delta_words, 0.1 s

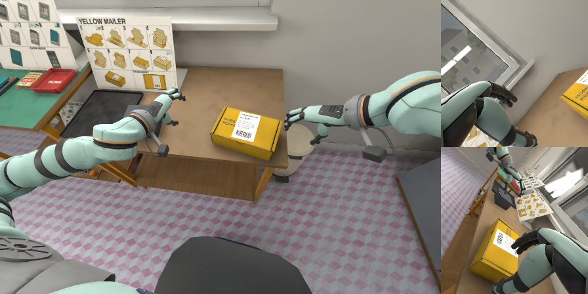R 181 359 247, -10 99 9, -78 -14 60, 60, tips 12 3 105, 18 75 106, 3 75 105. L -146 358 345, 22 82 53, -31 58 -75, 60, tips 13 -3 105, 18 -76 105, 4 -76 105. Base. Head 14 45. Camera 1243, -5 86 51, 100 6 0

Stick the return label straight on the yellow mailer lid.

R right 33 up 10 near 18 tipaway 1 cw 4 tipleft 2 open 1t500500500i500500500m500500500 L right 0 tipaway 0 close 1t500500500i500500500m500500500 B500500500 E499500
